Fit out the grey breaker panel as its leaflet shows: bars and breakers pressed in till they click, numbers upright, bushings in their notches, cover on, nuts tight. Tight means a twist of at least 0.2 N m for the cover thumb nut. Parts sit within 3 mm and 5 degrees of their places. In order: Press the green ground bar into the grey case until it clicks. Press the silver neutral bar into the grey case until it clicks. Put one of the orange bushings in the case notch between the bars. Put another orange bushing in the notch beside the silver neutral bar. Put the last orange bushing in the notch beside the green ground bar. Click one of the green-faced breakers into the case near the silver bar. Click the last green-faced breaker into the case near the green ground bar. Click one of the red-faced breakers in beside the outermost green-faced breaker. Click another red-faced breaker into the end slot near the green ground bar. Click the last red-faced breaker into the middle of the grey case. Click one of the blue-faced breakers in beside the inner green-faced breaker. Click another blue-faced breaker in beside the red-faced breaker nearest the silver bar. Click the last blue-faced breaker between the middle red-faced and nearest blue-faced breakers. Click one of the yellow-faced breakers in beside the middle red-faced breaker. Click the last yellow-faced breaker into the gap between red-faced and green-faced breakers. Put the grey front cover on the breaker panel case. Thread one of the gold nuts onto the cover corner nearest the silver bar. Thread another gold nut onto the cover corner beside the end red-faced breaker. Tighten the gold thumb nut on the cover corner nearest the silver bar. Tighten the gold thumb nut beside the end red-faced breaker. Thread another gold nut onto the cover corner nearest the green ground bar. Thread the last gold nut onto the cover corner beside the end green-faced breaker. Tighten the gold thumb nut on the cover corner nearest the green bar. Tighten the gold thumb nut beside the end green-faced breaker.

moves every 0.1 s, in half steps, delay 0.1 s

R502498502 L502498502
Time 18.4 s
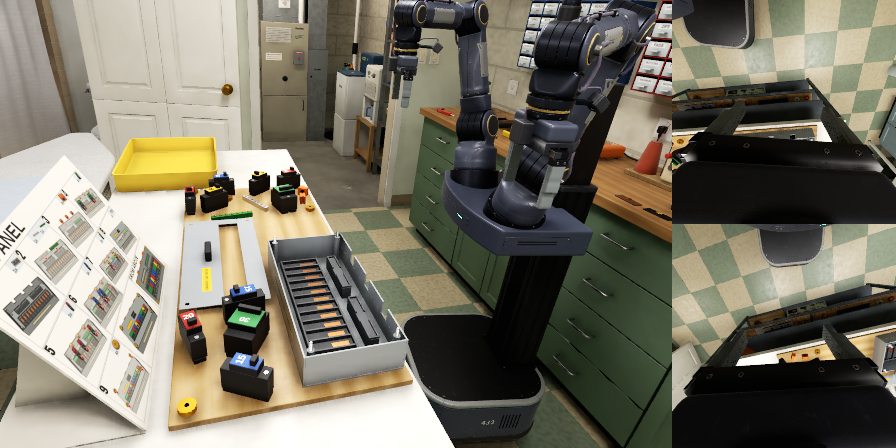C527 R549557566500600500509500400110e606498620 L584565419500600500509500400110e638499476

R502494502 L502492502
R502480502e500482500 L502480502e500482500
R502464502e500464500 L502462502e500464500
R502450502e500454500 L502450502e500454500
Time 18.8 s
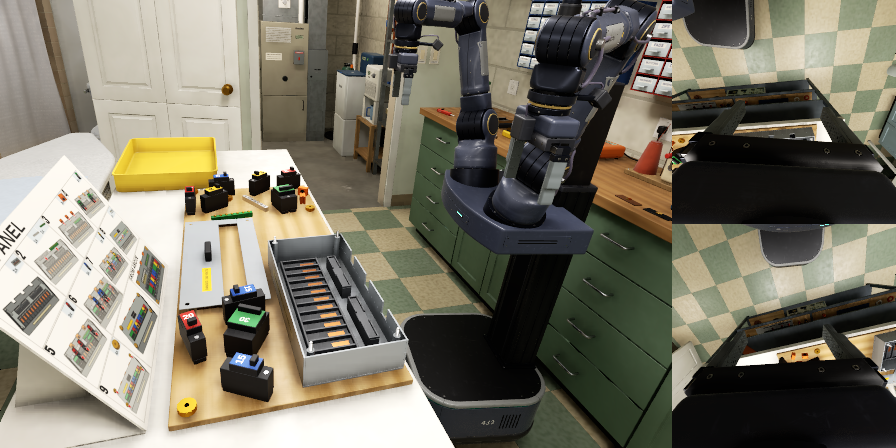C527 R549554566500600500509500400110e606497620 L584562419500600500509500400110e638498476

R502450502e500456500 L502450502e500456500
R502452502e500456500 L503452504e500456500
R503464504e500456500 L503464504e500456500
R503482504e500472502 L502480502e500472500
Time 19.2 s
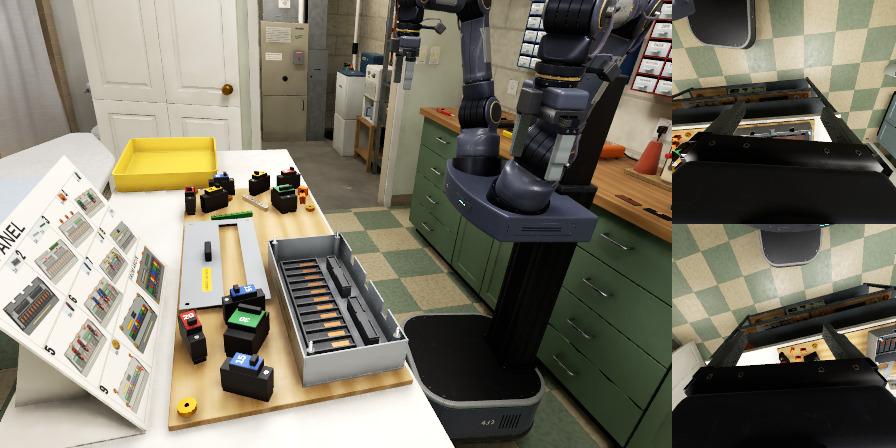C527 R549544566500600500509500400110e605488620 L584552419500600500509500400110e638489476

hold
hold
hold
hold
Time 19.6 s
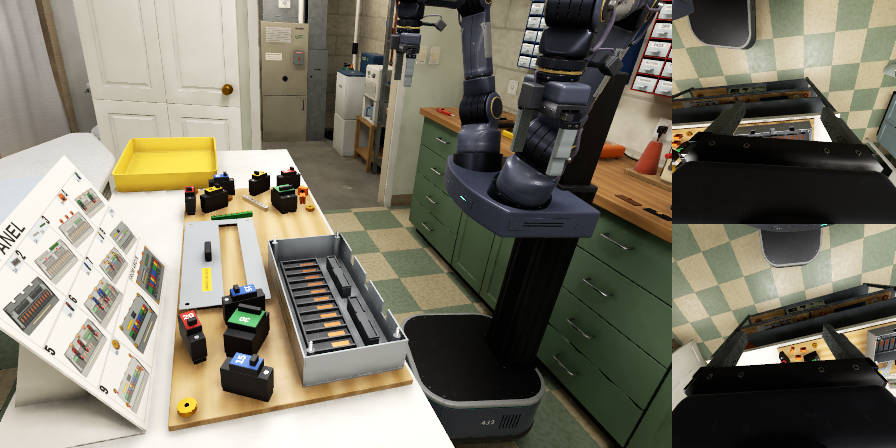C527 R549543566500600500509500400110e605484620 L584551419500600500509500400110e638485476

hold
R502498502 B505501502
B515502506
B528503511
B540504515
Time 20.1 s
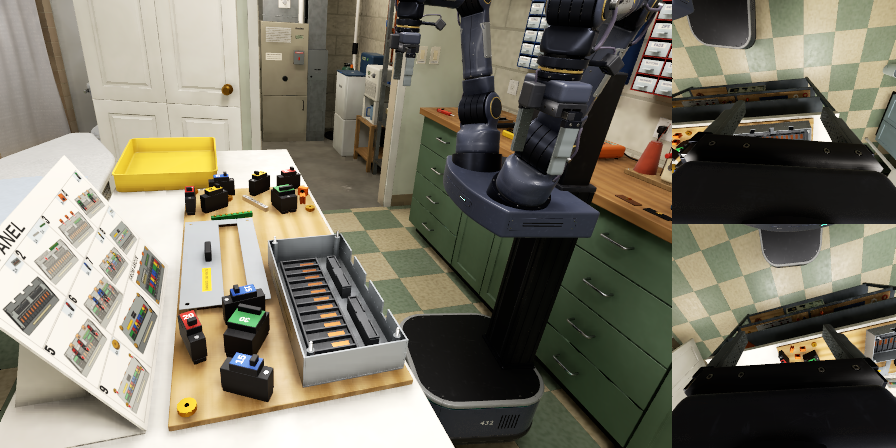C527 R547542565500600500510500400110e602484619 L584550418500600500510500401110e636485476

B550506519
B557507522
B563508524
B564509525
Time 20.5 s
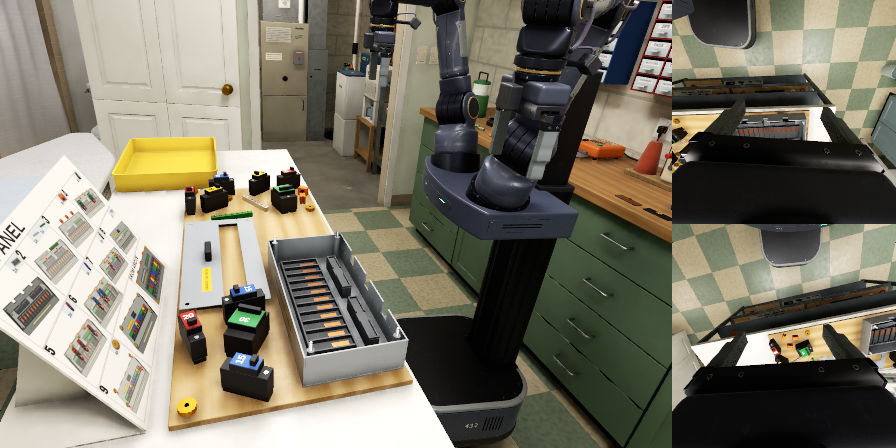C527 R527543555500600500515500401110e580484613 L571550411500600500515500401110e620485471

B565509525
B561508523
B556507521
B549506519
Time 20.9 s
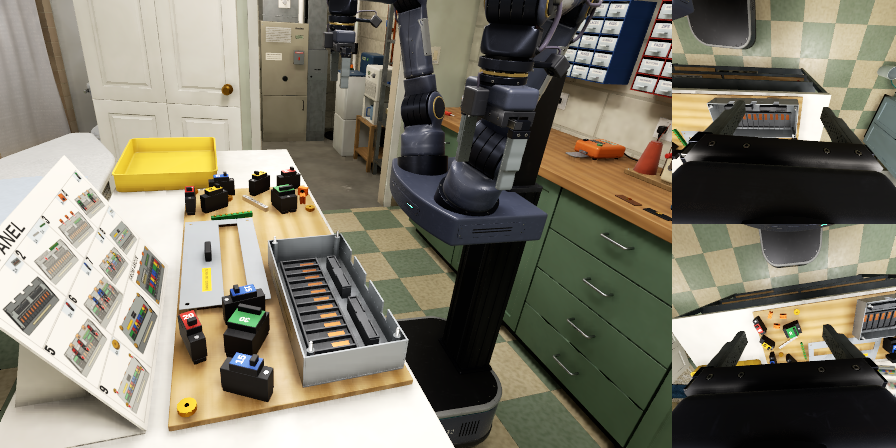C527 R500543540500600500522500402110e549484602 L555551400500600500522500403110e600485463

B538504515
B525503510
B513502505
hold
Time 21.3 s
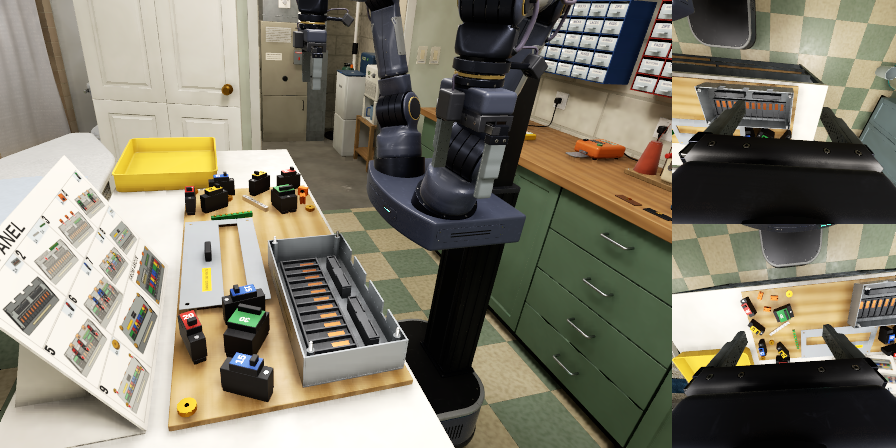C527 R485543530500600500527500404110e531484594 L545551392500600500527500404110e588485458

hold
hold
hold
hold
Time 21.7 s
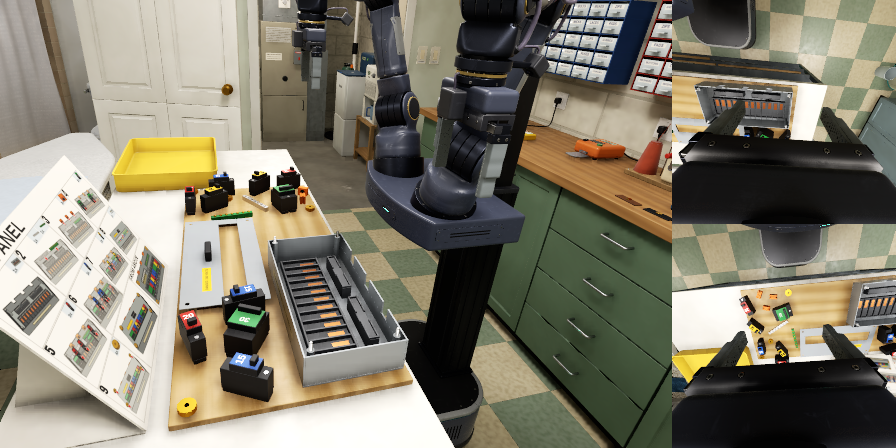C527 R485542530500600500527500404110e530484593 L546550392500600500527500404110e588485457

hold
L503498504
hold
hold
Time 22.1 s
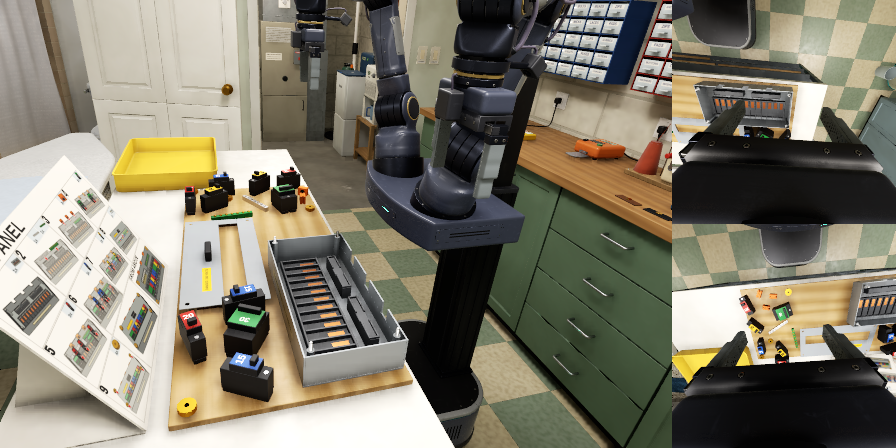C527 R484543530500600500527500404110e530484593 L545551392500600500527500404110e587485457

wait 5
R503498504 L503496504
R503498506
L503498504
L503498504
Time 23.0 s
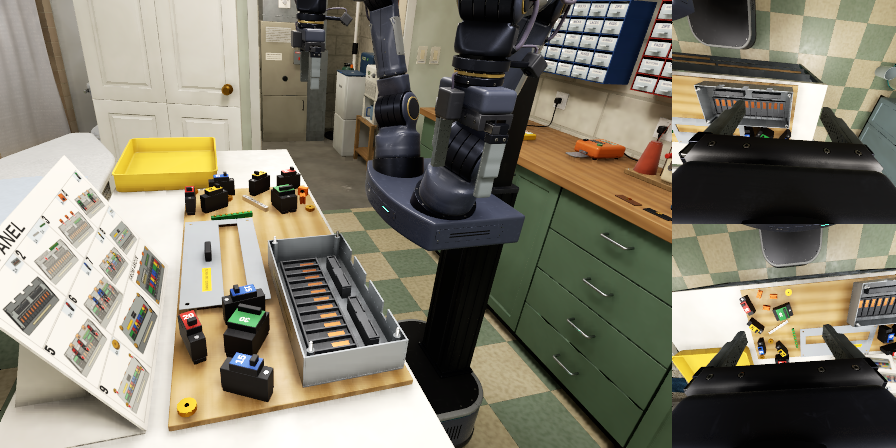C527 R484543530500600500527500404110e530484593 L545550392500600500527500404110e588485457

hold
R503502506500502500493 L499500506
R501516522500516500500 L480510525
R499534545500534500470 L457520549500498500488
R497552569500552500500 L440526568
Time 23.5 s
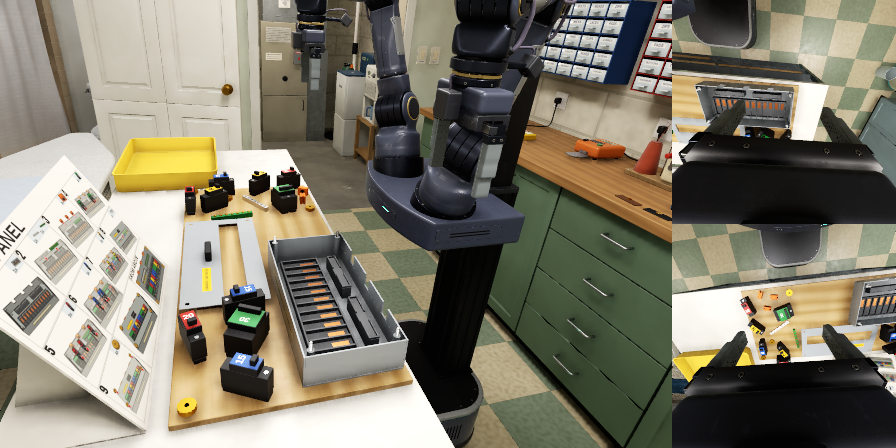C527 R484544531500600500522500403110e531484594 L544552394500600500527500404110e588485458

R497562583500564500460 L431530577500496500476
R497568587500568500460 L426534582
R497568585500566502460 L426534582500496502464
R497568585500566502461 L424536583
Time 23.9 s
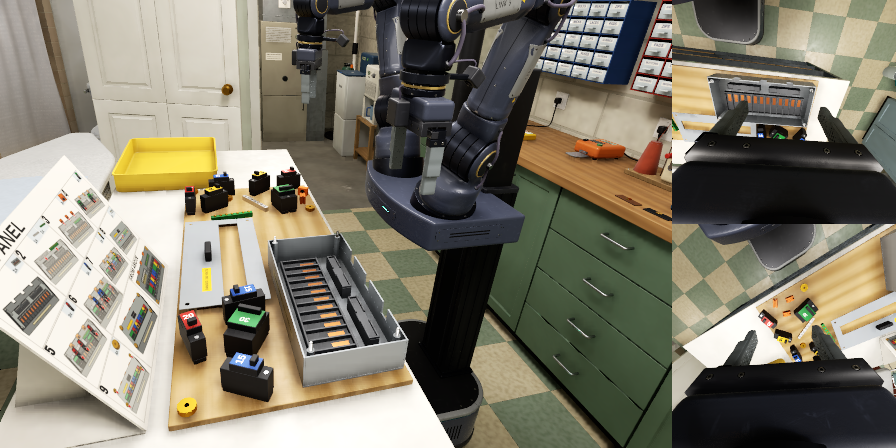C527 R484557547500600500479500402071e537485603 L529558409501600500529500404094e589485458

R499566585500568500471 L424536583500498500481
R498570589500570500500 L422536583500498500500
R496574594500572500500 L422536583500496502488
R496572592500572500500 L422536585500496502500
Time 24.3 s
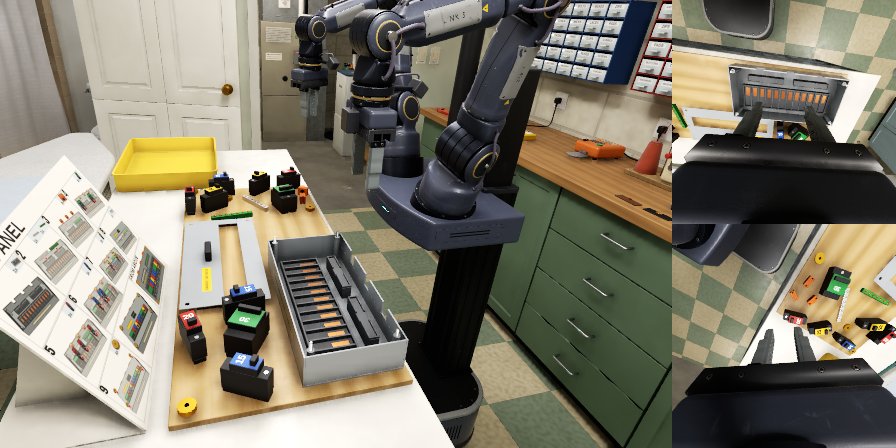C527 R483572565500600500434500425028e543486608 L513566427501600500531499405061e583486454

R497568585500568500500 L422536585500496502487
R499556573502558502500 L422538585
R500536553502542502500 L423536581502496502488
R501520530500524500500 L422536583
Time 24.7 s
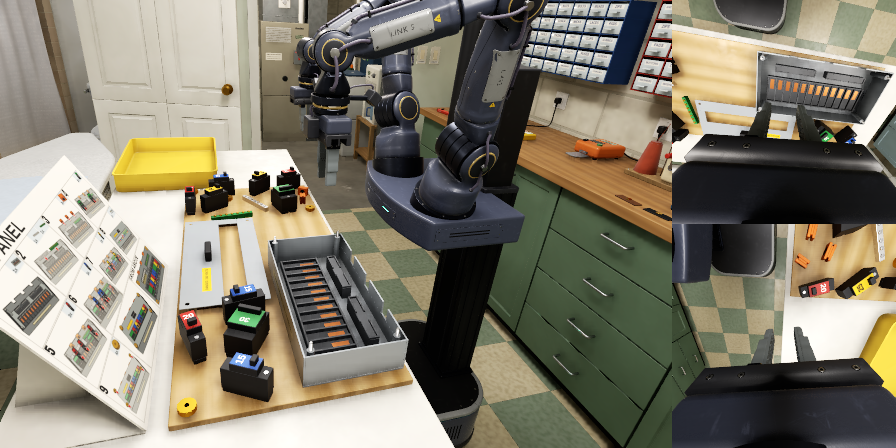C527 R482586583500600500407500464028e544486608 L497574445500600499534499406036e570488449

R500510512500508500500 L422536583500496500500
L424536583
L426536582500498502500
L424536583500496502500
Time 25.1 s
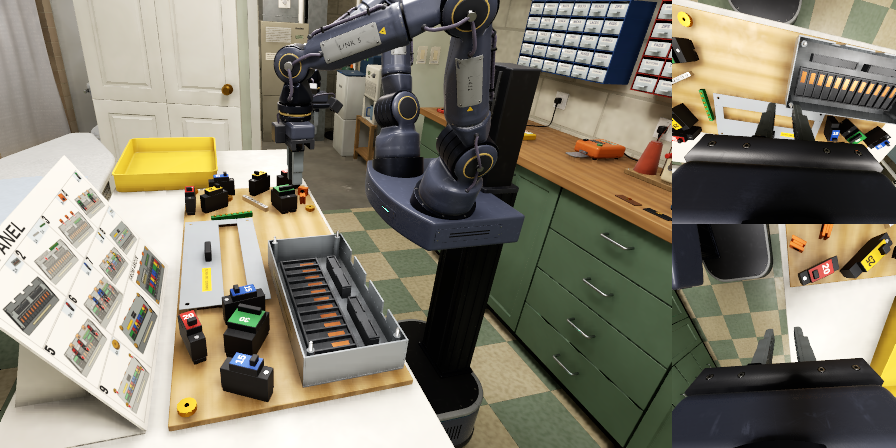C527 R482589587500600500403500475028e543486608 L480582463501600500536499407024e550493449

L422536583500496502497
L423536581
L423538581500498502500e413548538
L423538581500496502500
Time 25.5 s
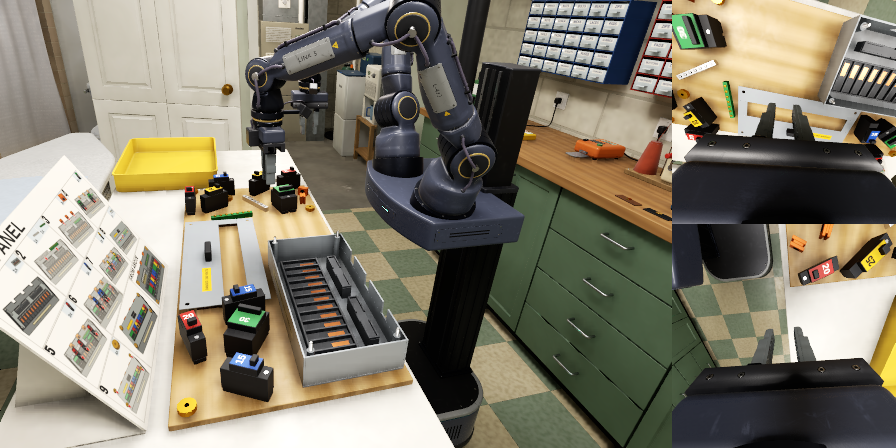C527 R482589587500600500403500474028e543486608 L463590481501600500538499408020e531500456

L425542578500496502500
L430548574500496502500
L434558569
L444568555
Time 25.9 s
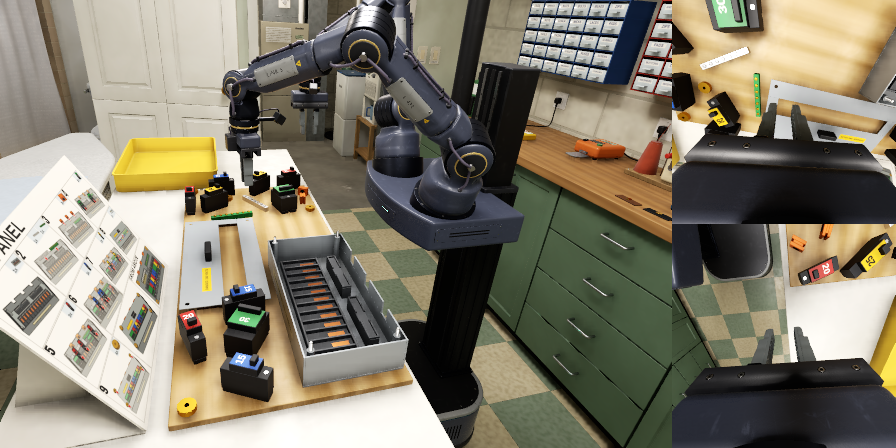C527 R482589587500600500403500474028e543486608 L448600498500600500541499409021e514512467

L458574543500498502500
L475572524
L488566512
L496540501
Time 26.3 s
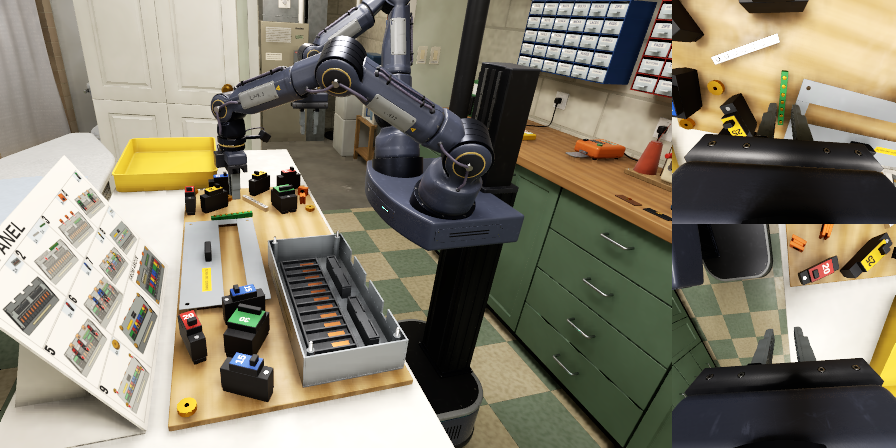C527 R482589587500600500403500474028e543486608 L438615508501600499542499409021e503526477

R504498497 L500516498
L502502498
hold
hold
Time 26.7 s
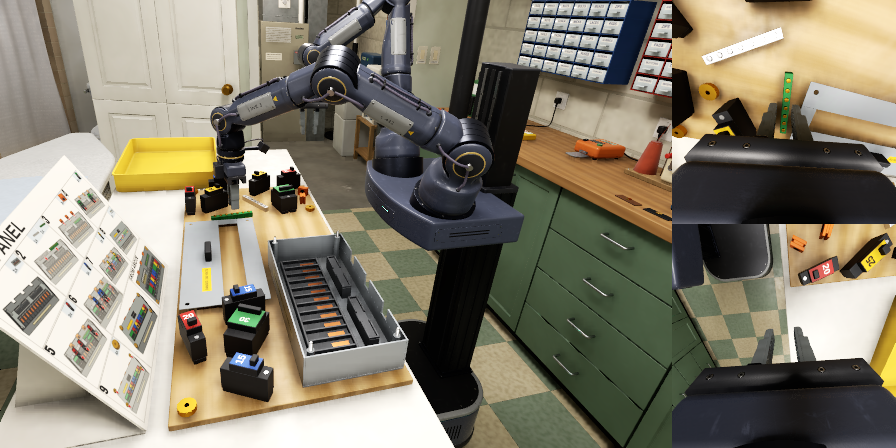C527 R482589587500600500403500474028e543486608 L437621508500600500542500409021e501529477

hold
hold
R503498495 L503498495
hold
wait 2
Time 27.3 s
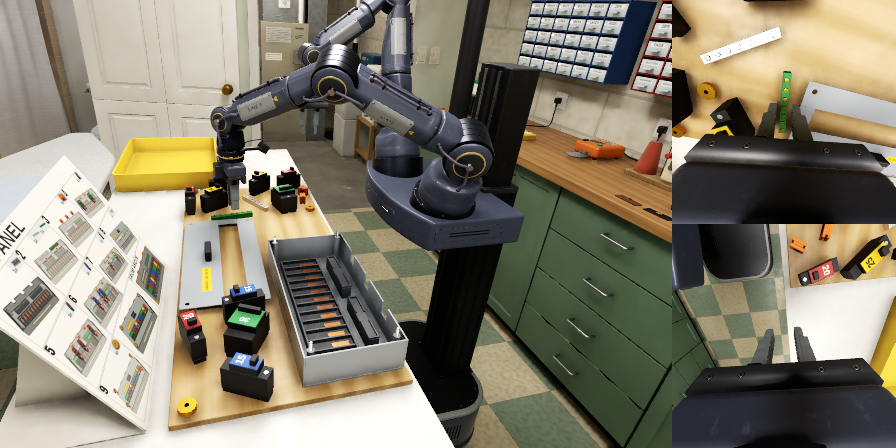C527 R482589587500600500403500474028e543486608 L437621508500600500542500409021e502528477

L499502494
L495508491
L497522492
L500534498
L502532498
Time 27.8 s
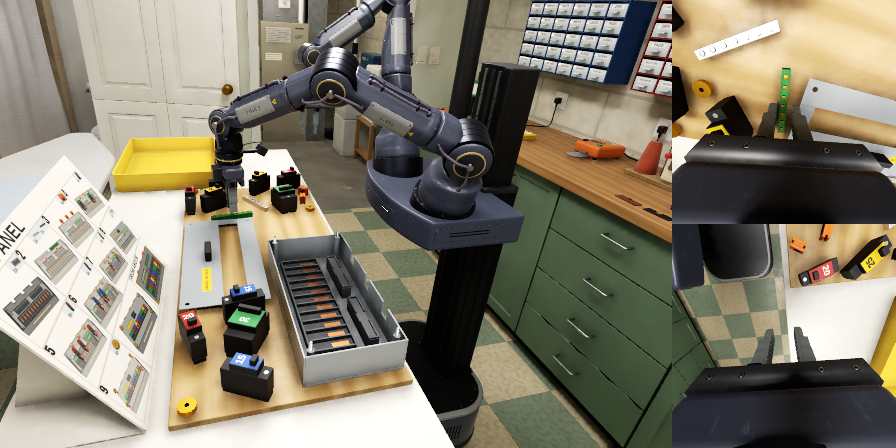C527 R482589587500600500403500474028e543486608 L436623507500600500542500409021e501530477

L502518498
L502506498
hold
hold
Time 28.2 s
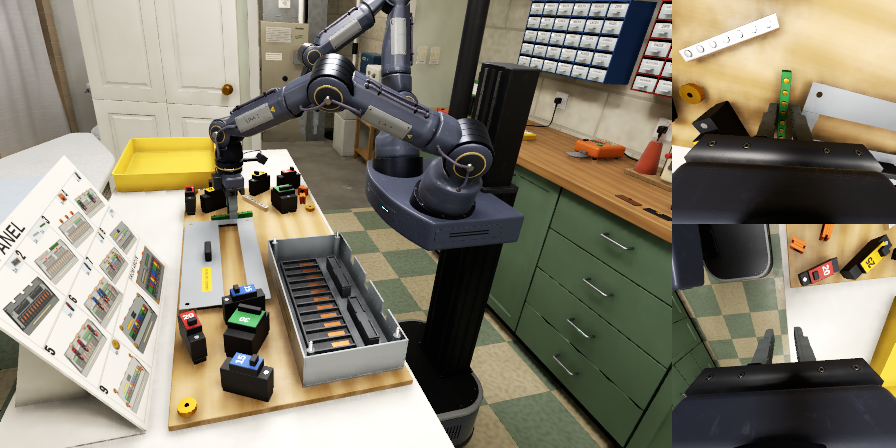C527 R482589587500600500403500474028e543486608 L436628507500600500542500409021e500533477

L504498499500500500479
hold
hold
hold
hold
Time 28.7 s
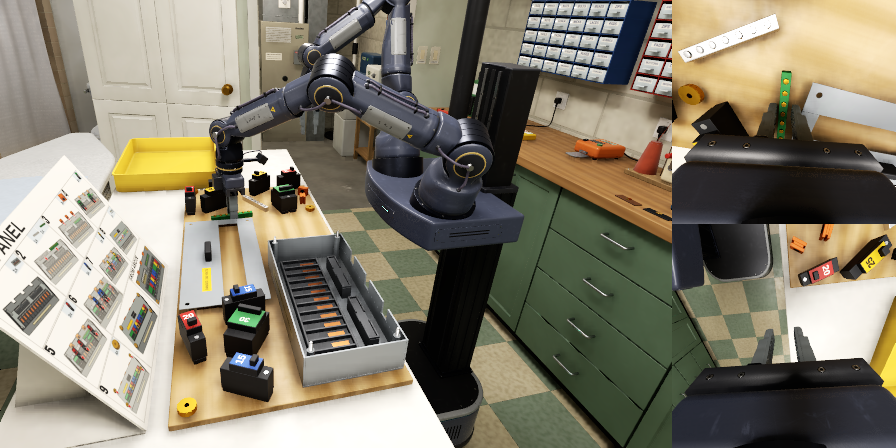C527 R482589587500600500403500474028e543486608 L437628507500600500542500409021e500533477

hold
hold
hold
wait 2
L502468498
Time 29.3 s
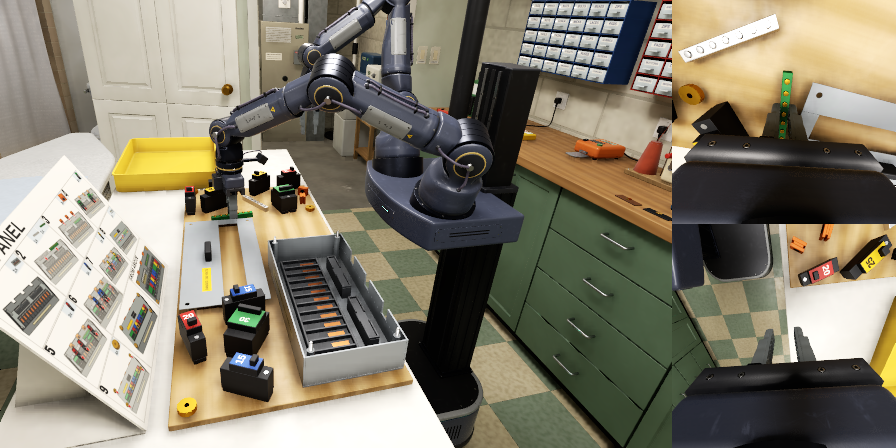C527 R482589587500600500403500474028e543486608 L437628507500600500542500409011e500533477

L504436497
L509412491500504500500e522458482
L519412481500510500500
L532420461502518500500
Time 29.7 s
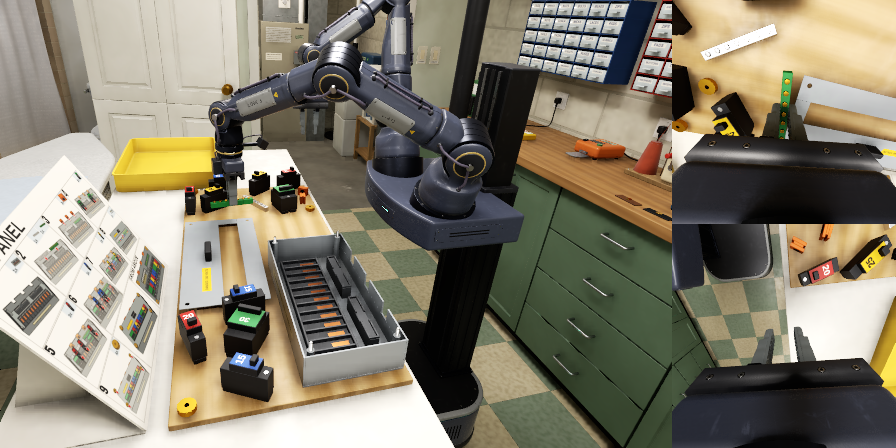C527 R482589587500600500403500474028e543486608 L437617506500600499541500409011e502527475

L548436442502526500500
L561454424500534500500
L570470414500540500500
L575484411500542498500
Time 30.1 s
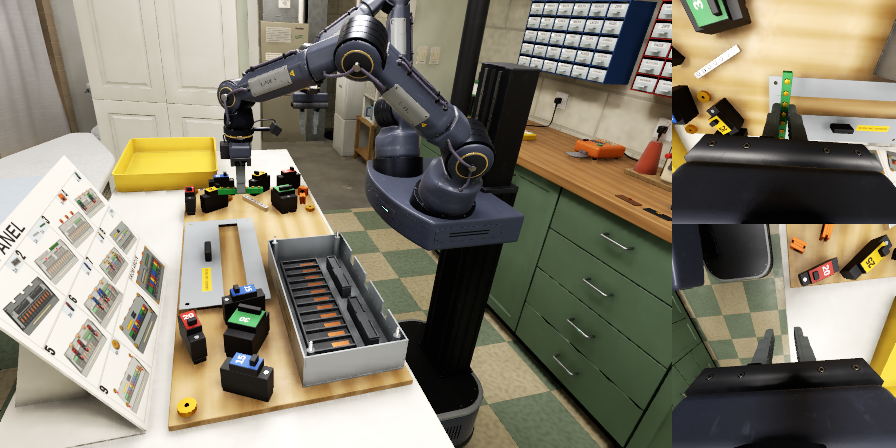C527 R482589587500600500403500474028e543486608 L448603492499600500520500402011e512515464

L577494409500542498500
L578498405500544500500
L578498405500544500500e571480434
L579498407500544498500
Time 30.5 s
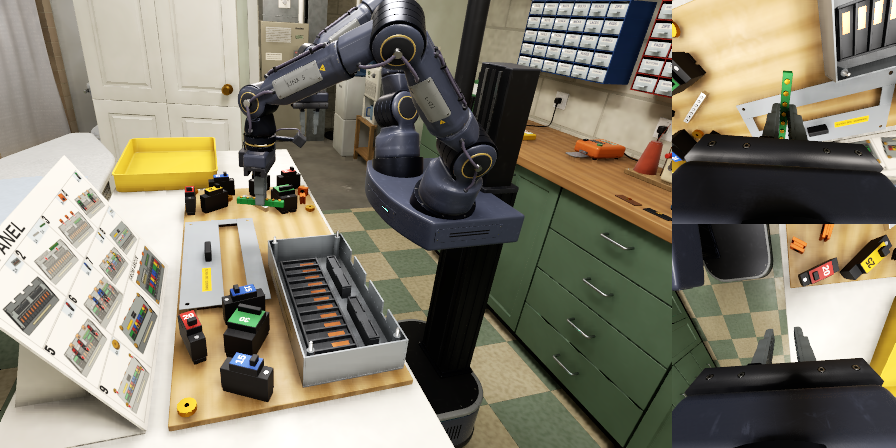C527 R482589587500600500403500474028e543486608 L463601473499600501488500401011e527507449

L578500405498546498500
L577498407500544500500
L578498405500546500500
L577498407500544500500
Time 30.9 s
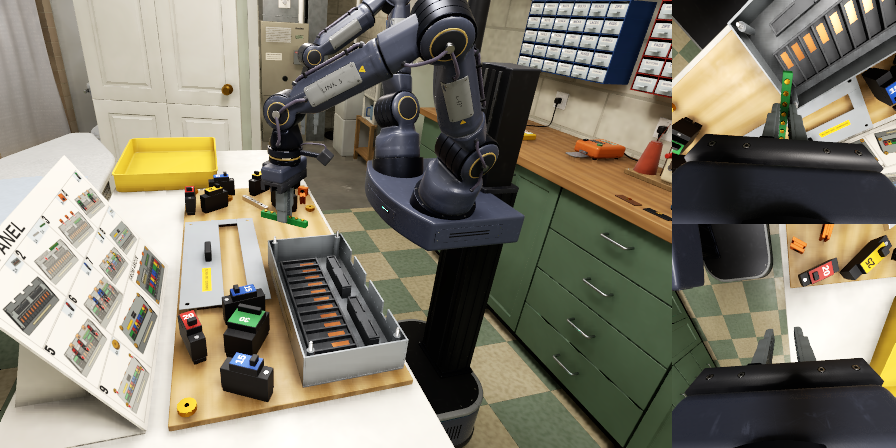C527 R482589587500600500403500474028e543486608 L479601452500600500457500410011e543503438

L579500407500546500500
L578500405500546500500
L577498407498544500500
L577498407498544500500
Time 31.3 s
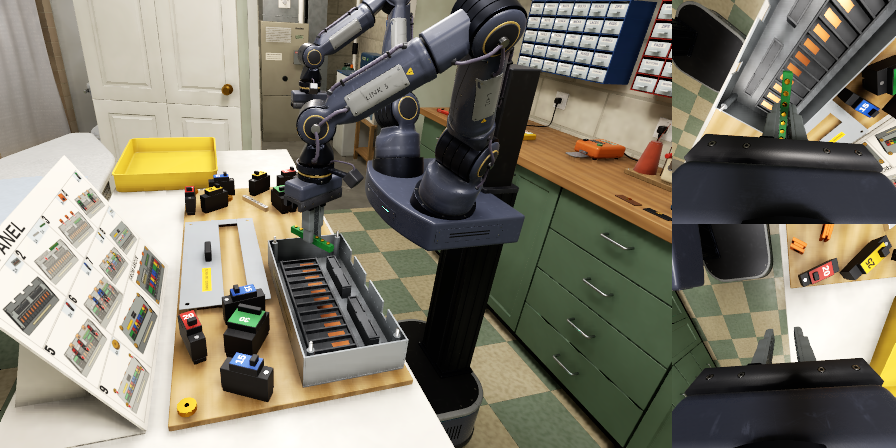C527 R482589586500600500403500474028e543486608 L495602432499600501430500429011e558499433

L577502409500544498500
L573510412500544498500
L570520416498542500500
L562536428498536500500e527516476
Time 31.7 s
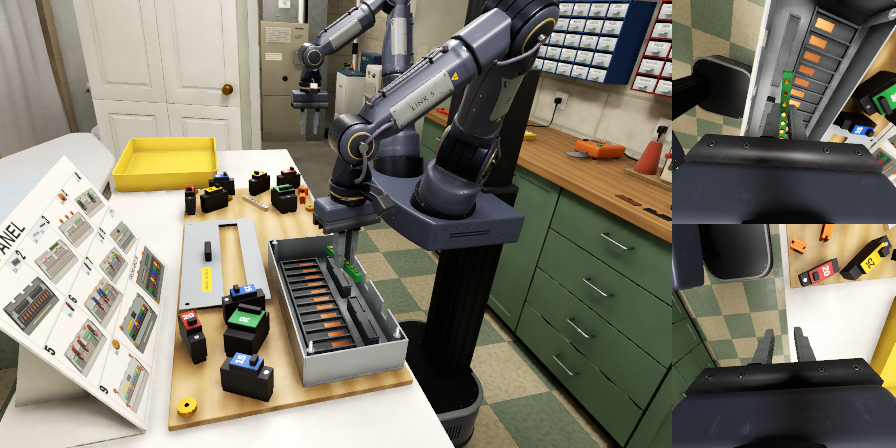C527 R482589586500600500403500474028e543486608 L510603412500600501411500455011e569498432

L548548444500528500500
L531554465500518500500
L516552483
L506534497498502500500
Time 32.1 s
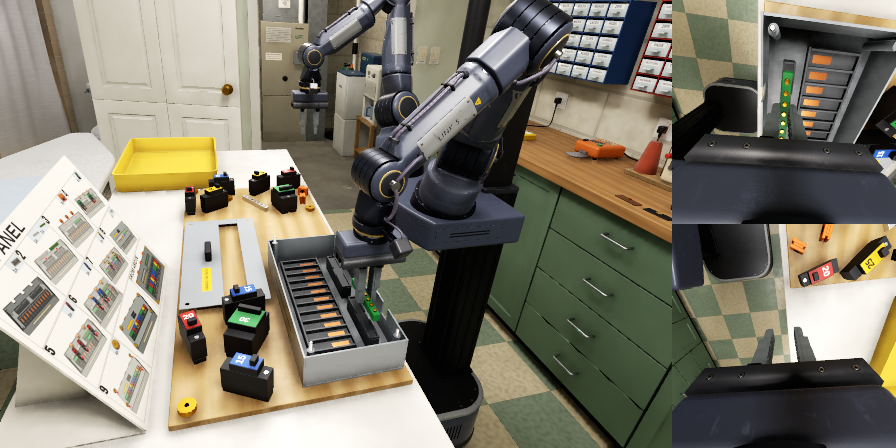C527 R482589586500600500403500474028e543486608 L519614402500600501404500471011e573503426

L502516502
hold
L502500502
hold
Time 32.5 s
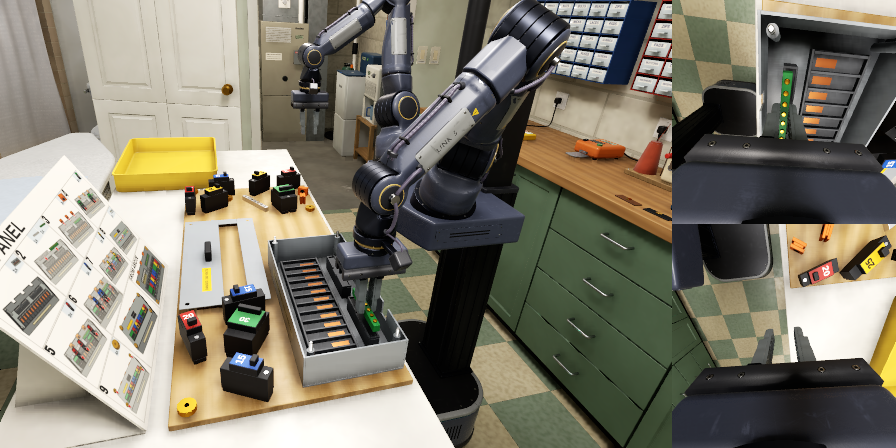C527 R482589586500600500403500474028e543486608 L519618401500600500404500471011e572505424

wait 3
L501498504
hold
hold
L502498502
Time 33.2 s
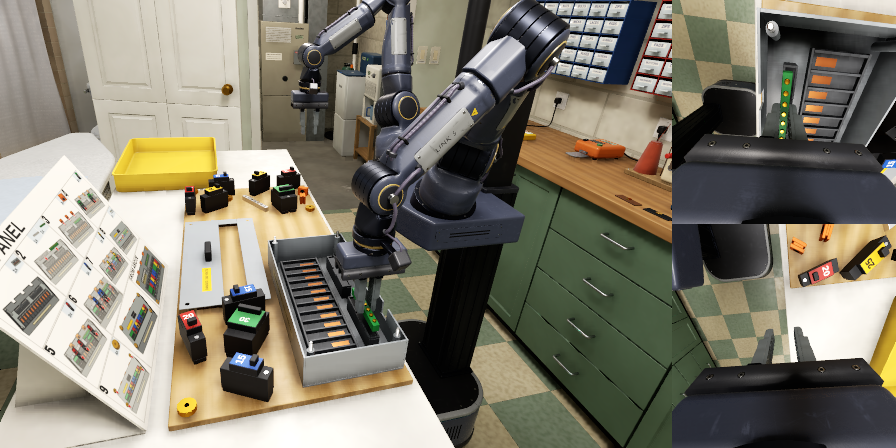C527 R482589586500600500403500474028e543486608 L519618402500600500404500471011e571505424

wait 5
L500502498500502500500
L497506494
L497510496
L500514500
hold
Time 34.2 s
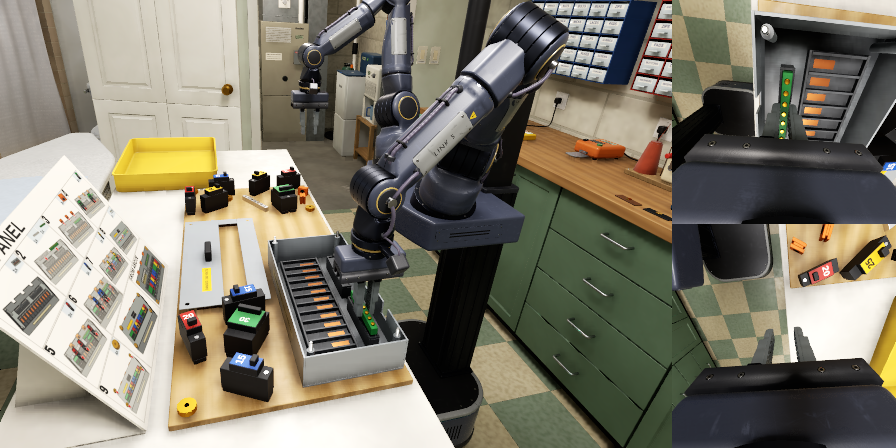C527 R482589586500600500403500474028e543486608 L518619401500600500404500472011e571507422

L502502502
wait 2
L500508502
L500512502
L500520502
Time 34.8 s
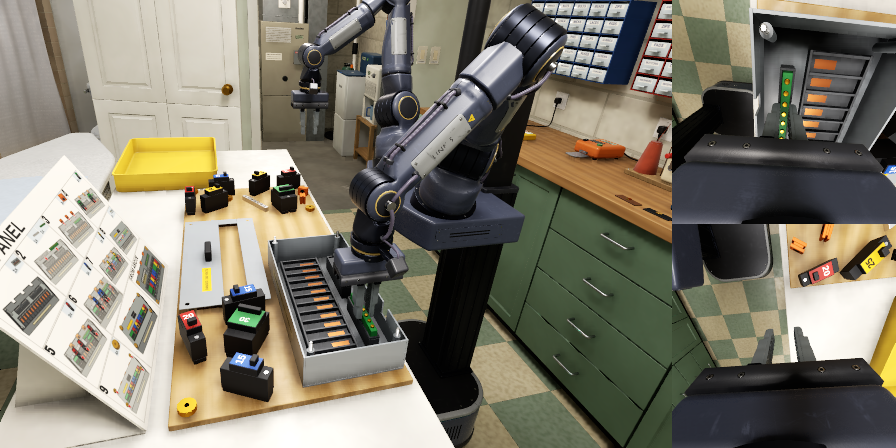C527 R482589587500600500403500474028e543486608 L518620401500600500404500472011e570507422

L502526502
L502526502
L502524502
L502510502
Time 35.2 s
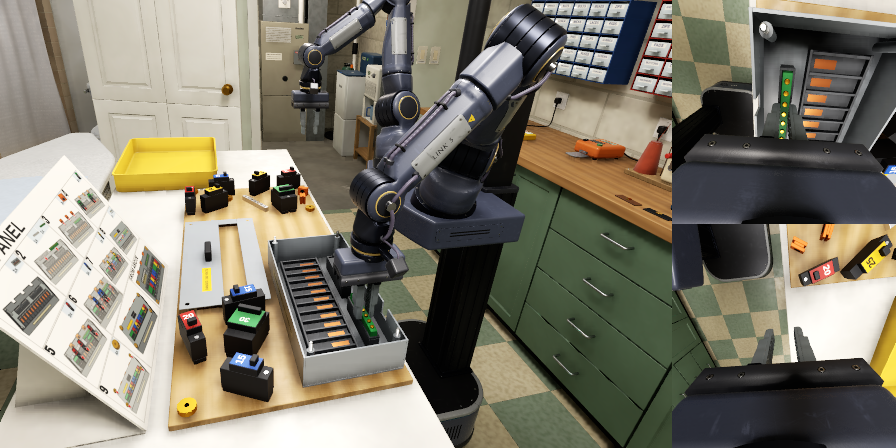C527 R483589587500600500403500474028e543486608 L518620401500600500404500472011e570507422

L502496502
L502494502
hold
hold
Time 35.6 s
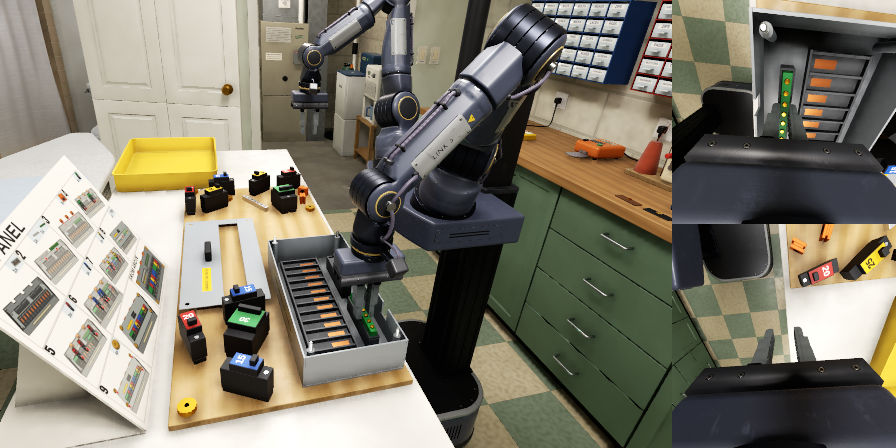C527 R482589586500600500403500474028e543486608 L518620401500600500404500472011e570507422

hold
L502498502500500500500
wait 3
R484506472500492500500 L502498502500500500511
R467514442500484500500
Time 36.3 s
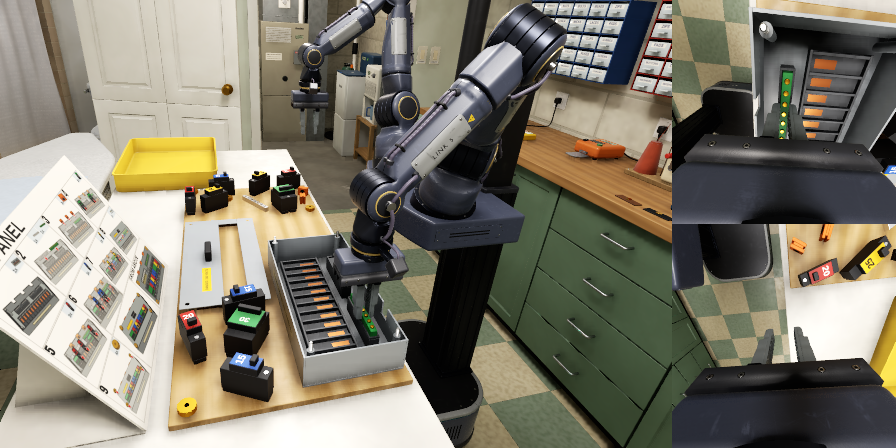C527 R482589586500600500403500474028e543486608 L518620401500600500404500472011e570507422

R453520418500478500500
R447522409500474500500
R445522403500472502500
R442522400498472502500
